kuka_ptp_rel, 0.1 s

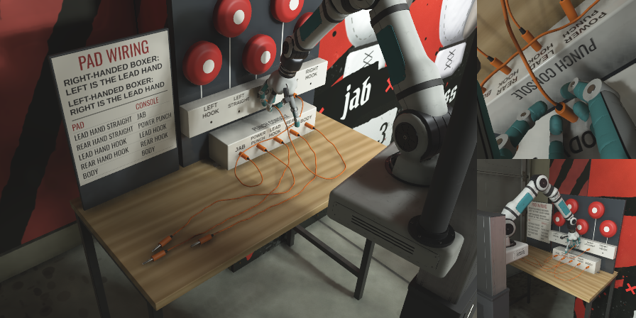R joints 20 35 100 10 26 -22, 661 -203 179, 34 -4 -94, 93 -12 34, 104, tips 0 -119 127, 20 -5 147, 18 24 149, -19 25 150, -20 -5 147. Torso joints 761. Base. Camera -245 955 942, 56 -61 -56, -73 -68 1

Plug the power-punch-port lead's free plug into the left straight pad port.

GRIP(103.7)
